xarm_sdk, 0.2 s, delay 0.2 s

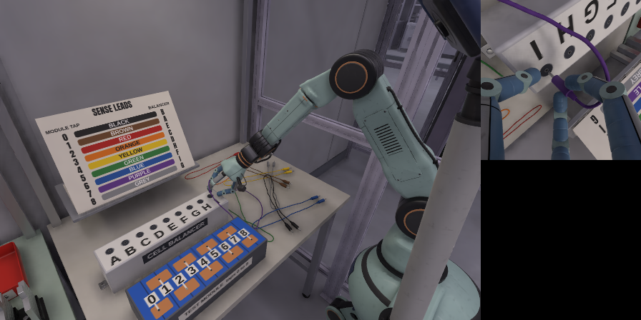R 553 219 144, 46 51 -73, 59 44 67, 26, tips 0 -35 146, 14 6 145, -11 5 144. Base. Camera -48 664 742, 60 -59 -54, -68 -73 3
arm.set_servo_cartesian([552.8, 218.8, 144.4, 137.3, -5.7, 131.8])
arm.set_gripper_position(154)
arm.move_thumb(0.0, -35.5, 146.4)
arm.move_index(13.9, 6.2, 145.1)
arm.move_middle(-10.6, 5.3, 143.5)
base.move(0.0, 0.0, 0.0)

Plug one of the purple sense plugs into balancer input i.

arm.set_servo_cartesian([551.5, 218.7, 134.4, 137.3, -5.3, 132.2])
arm.set_gripper_position(64)
arm.move_thumb(0.0, -35.0, 146.1)
arm.move_index(8.3, 5.5, 142.5)
arm.move_middle(-5.6, 4.2, 141.4)
